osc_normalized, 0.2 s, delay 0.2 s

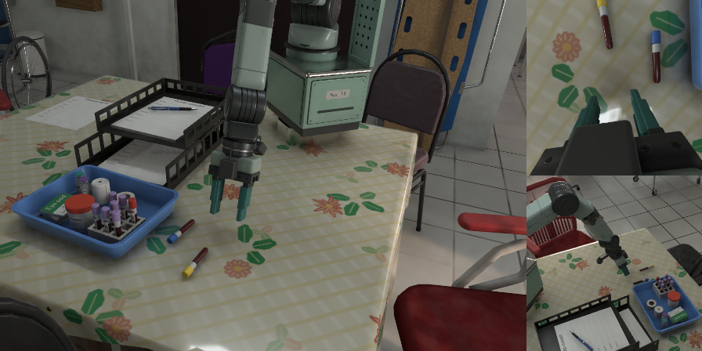R 408 388 795, 23 23 -95, 71 -71 0, 50. Camera 663 1093 1316, -37 -78 -50, -92 40 5

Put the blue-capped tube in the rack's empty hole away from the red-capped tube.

[0.172, -0.042, 0.003, 0.015, -0.005, -0.043, -0.06]
